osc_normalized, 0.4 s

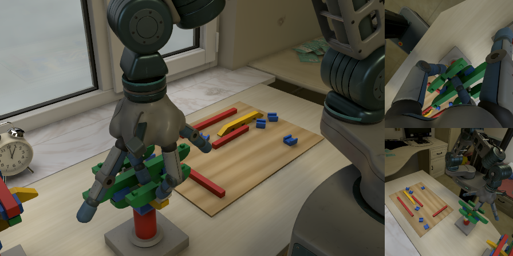R 345 297 195, 0 -2 -100, 100 1 0, 24, tips 0 -21 157, 121 0 141, 0 22 158, -120 0 141. Base. Camera -33 565 568, 63 -59 -51, -68 -73 1

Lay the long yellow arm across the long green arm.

[0.068, -0.165, 0.202, 0.000, 0.000, 0.000, 0.71, 0.000, 0.000, 0.000, 0.004, 0.000, -0.006, 0.000, 0.000, 0.000, 0.000, 0.000, 0.000, 0.000, 0.000, 0.000]
